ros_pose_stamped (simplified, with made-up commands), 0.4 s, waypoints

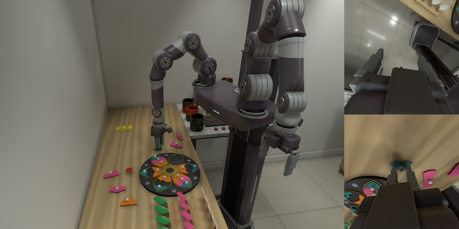R 325 -212 838, -1 0 -100, -84 -54 1, 27. L 141 408 1097, 0 0 -100, 0 -100 0, 94. Base. Camera 705 793 1574, -37 -81 -45, -91 42 0
right_pose: {position: {x: 0.3254, y: -0.2121, z: 0.8377}, orientation: {x: 0.878, y: -0.479, z: -0.002, w: 0.004}}
right_gripper: {position: 0.0265}
left_pose: {position: {x: 0.1413, y: 0.4076, z: 1.0972}, orientation: {x: 1.000, y: 0.000, z: -0.001, w: 0.001}}
left_gripper: {position: 0.0940}
base: {forward: 0.0000, left: 0.0000, turn_left: 0.000}

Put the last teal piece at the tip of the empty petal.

right_pose: {position: {x: 0.3255, y: -0.2124, z: 0.8219}, orientation: {x: 0.876, y: -0.483, z: -0.003, w: 0.000}}
right_gripper: {position: 0.0075}
left_pose: {position: {x: 0.1414, y: 0.4076, z: 1.0972}, orientation: {x: 1.000, y: 0.000, z: -0.001, w: 0.000}}
